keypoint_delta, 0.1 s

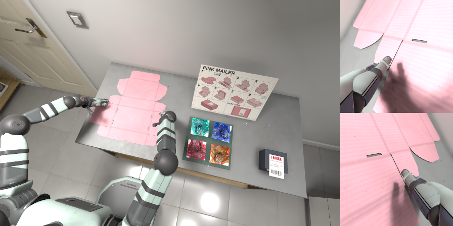R -20 995 355, 3 96 -28, -11 28 95, 25, tips 46 87 62, 22 120 81, 4 129 86, -15 122 82. L -464 997 443, -12 96 -25, -46 -28 -84, 25, tips 47 -87 63, 22 -120 81, 3 -129 86, -15 -122 82. Base. Camera 1819, 0 92 39, 100 0 0

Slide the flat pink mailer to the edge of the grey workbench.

R500510498501499497500501506t500500500i500500500m500500500r500500500 L499511498504501504499498496t500500500i500500500m500500500r501501500 B500500500
